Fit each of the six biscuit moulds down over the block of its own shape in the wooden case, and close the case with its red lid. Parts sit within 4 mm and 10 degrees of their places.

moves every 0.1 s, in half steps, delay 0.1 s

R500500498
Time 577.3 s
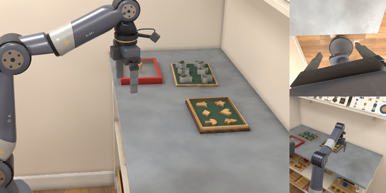C525 R489640580500600500538500408110e411609560

B501502500
B503506500
B507512500
B510519500
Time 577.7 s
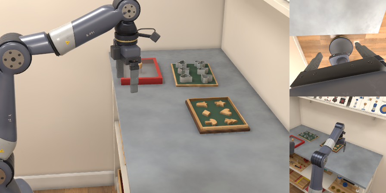C525 R489640582500600500538500408110e411609561

B514525499
R498498502 B517531499
B520536499
B522542499
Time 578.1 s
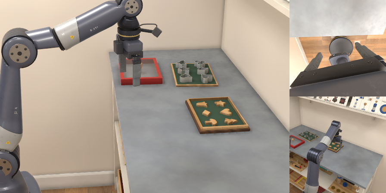C525 R491640595500600500538500407110e413609573

B525546499
B527550499
B530554499
B531557499
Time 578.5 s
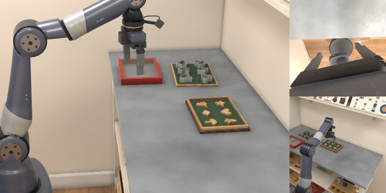C525 R493640618500600500538500407110e415609595

B533560499
B533561499
B534562499
B535563499
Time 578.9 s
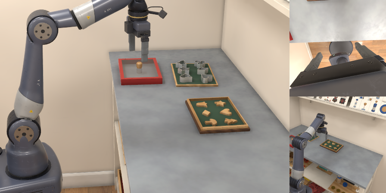C525 R497640651500600500537500407110e420609632

B535563499
B534563499
B533562499
B531558499
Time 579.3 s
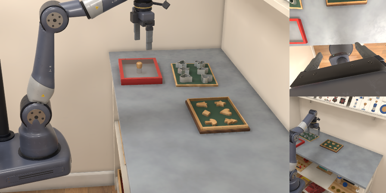C525 R501640679500600500537500407110e423609655

B531557499
B529553499
B527549499
B525544499
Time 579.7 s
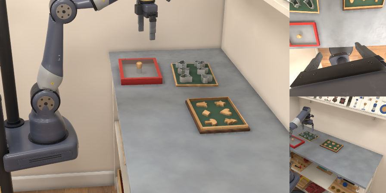C525 R505640706500600500537500407110e427609683

B522541499
B519536499
B516530500
B514524500
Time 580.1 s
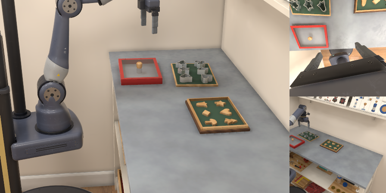C525 R507640724500600500536500407110e429609703

B510518500
B507512500
B503506500
hold
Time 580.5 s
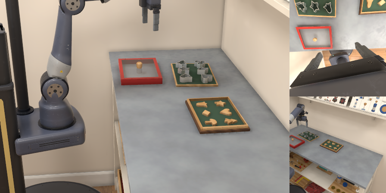C525 R508640732500600500536500407110e431609713

hold
hold
hold
R509510503500506500500
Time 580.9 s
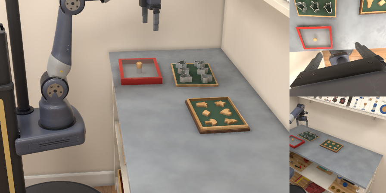C525 R508640732500600500536500407110e431609713

R519524507500514500485
R539546516500530500500
R552562522500546500468
R563574524500560500500
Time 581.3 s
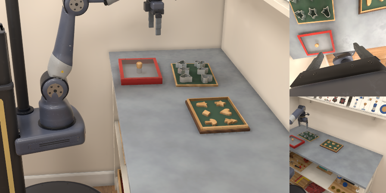C525 R515647735500600500520500402096e434610714

R565578526500568500475
R563574526500570498500
R561572526500572498500
R561574524500572498500
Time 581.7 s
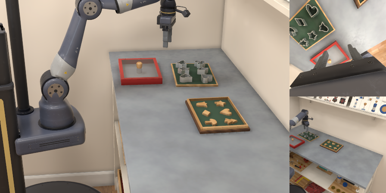C525 R530666742500600500463500407066e450617719

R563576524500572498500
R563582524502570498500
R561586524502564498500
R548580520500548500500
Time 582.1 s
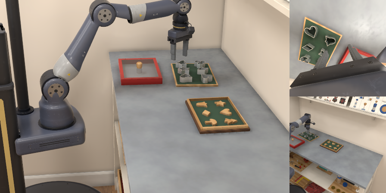C525 R542682747500600500425500434066e460623722

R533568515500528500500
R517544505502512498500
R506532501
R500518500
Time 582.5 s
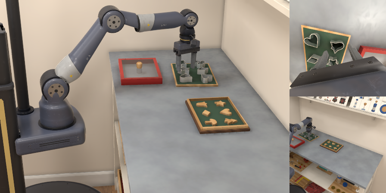C525 R549695750500600500414500449066e468630725

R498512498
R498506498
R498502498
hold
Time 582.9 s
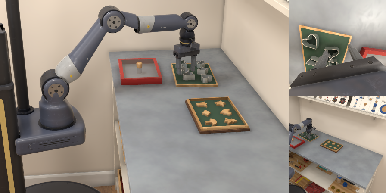C525 R549698750500600500414500449066e468631725

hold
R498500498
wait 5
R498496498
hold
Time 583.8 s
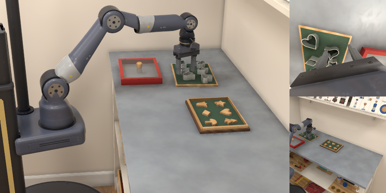C525 R549698750500600500414500449066e468631725

hold
hold
R506500511500498500500
R512502524500494500500
R513502528498492500500
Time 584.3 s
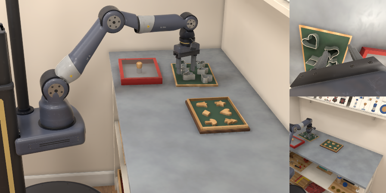C525 R549698751500600500414500448066e469631726

R512500524500494498500
R509500517500496500500
R506500509500498500500
hold
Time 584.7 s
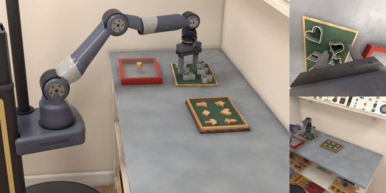C525 R552698756500600500417500445066e472635729

hold
hold
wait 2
R498516498
R498532498502498500500
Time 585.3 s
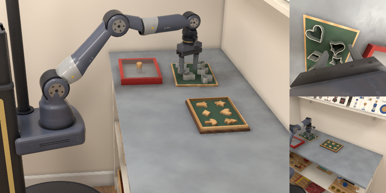C525 R553699757500600500417500444066e472636729

R498534498
R498526498
R498516498
hold
